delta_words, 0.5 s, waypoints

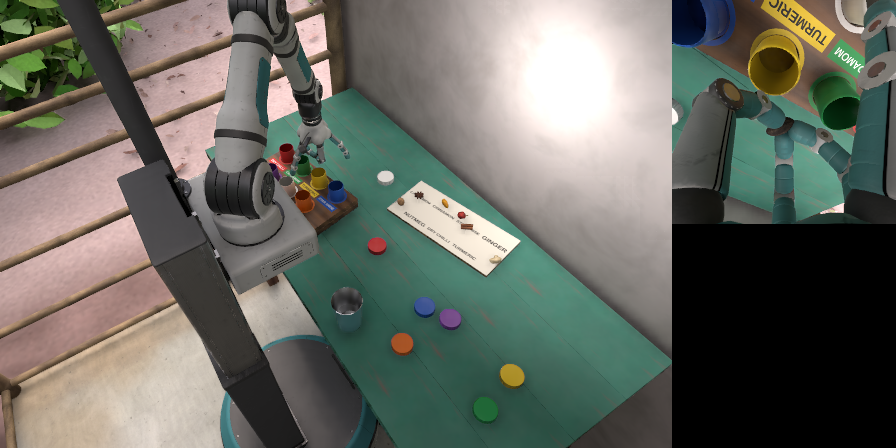R -144 1009 1140, 0 100 -1, -33 1 94, 9, tips 0 -13 132, 94 -30 144, 7 10 132, -7 11 133, -90 -29 145. Base. Camera 1123, -6 76 65, 100 9 0

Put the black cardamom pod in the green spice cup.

R left 62 away 30 ccw 2 close 9t500505496i500500500m497496497r502495497l500500500 B501499500
